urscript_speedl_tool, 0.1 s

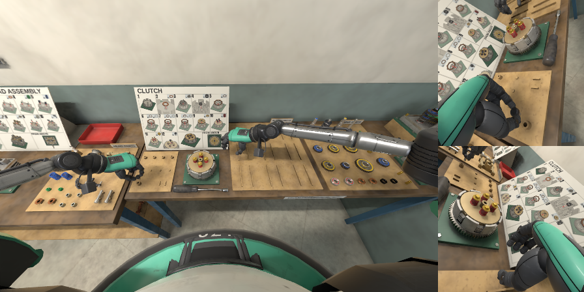R 55 516 392, -17 98 8, -89 -18 42, 45, tips 15 17 124, 21 76 125, 4 77 125, -13 77 121, -28 79 109. L -326 530 271, 1 100 0, -75 0 -66, 4, tips 15 -33 124, 16 -60 125, 7 -44 64, -10 -41 57, -22 -41 52. Base. Head -3 51. Camera 596, 0 78 62, 100 0 0

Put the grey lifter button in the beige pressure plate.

speedl(in_tool([0.000, 0.000, 0.000, 0.00, 0.00, 0.00]), a=5) # right
rq_move(136) # right
set_thumb([0.000, 0.000, 0.000]) # right
set_index([0.000, 0.000, 0.000]) # right
set_middle([0.000, 0.000, 0.000]) # right
set_ring([0.000, 0.000, 0.000]) # right
set_little([0.000, 0.000, 0.000]) # right
speedl(in_tool([0.084, -0.185, -0.070, 0.00, 0.00, 0.00]), a=5) # left
rq_move(255) # left
set_thumb([0.000, 0.000, 0.000]) # left
set_index([0.000, 0.000, 0.000]) # left
set_middle([0.000, 0.000, 0.000]) # left
set_ring([0.000, 0.000, 0.000]) # left
set_little([0.000, 0.000, 0.000]) # left
set_base([0.000, 0.000, 0.00])
set_head([0.00, 0.00])
